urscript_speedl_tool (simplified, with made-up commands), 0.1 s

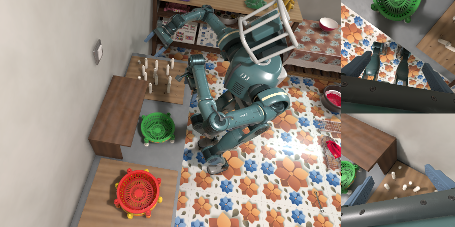R -41 890 1045, -68 66 -32, -54 -16 83, 110. L 173 920 763, 0 100 0, -26 0 97, 110. Base. Camera 1219, 7 83 55, 100 -8 0

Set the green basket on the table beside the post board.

right: speedl(in_tool([-0.149, -0.020, -0.028, 0.22, -0.98, 1.05]), a=5)
right: rq_move(0)
left: speedl(in_tool([0.000, 0.000, 0.000, 0.00, 0.00, 0.00]), a=5)
left: rq_move(0)
set_base([0.000, 0.000, 0.00])
